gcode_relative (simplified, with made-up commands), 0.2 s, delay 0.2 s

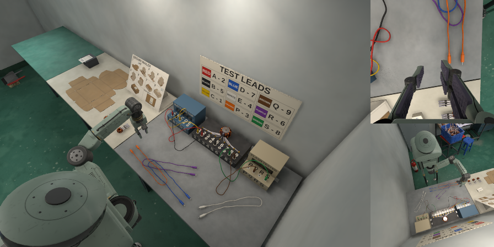R 601 356 126, 0 1 -100, -98 21 0, 36. Base. Camera 262 -396 1122, 44 46 -77, 69 -73 -4

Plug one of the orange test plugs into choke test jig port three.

G91 G1 X-42.5 Y8.7 Z-19.4 A0.1 B0.0 C0.5 S35.8
